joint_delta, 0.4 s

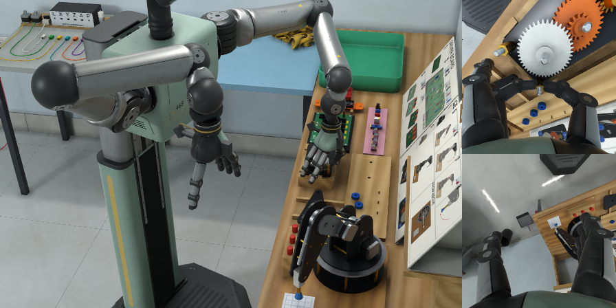R joints 159 51 -131 125 -83 40 61, 399 -295 396, 1 0 -100, 0 100 0, 126, tips 0 -75 145, 23 74 147, 0 74 147, -23 74 147. L joints 88 64 -111 118 -68 -9 27, 411 313 55, -1 -6 -100, 40 91 -5, 6, tips 0 14 128, 23 -78 145, 0 -9 130, -23 -84 143. Torso joints 737. Camera 1134 -1301 1353, -46 68 -57, 84 54 -4

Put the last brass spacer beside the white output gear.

Ri500500500m500500500 L498498499498502499498502t500501500i500500500m500499500r500501500
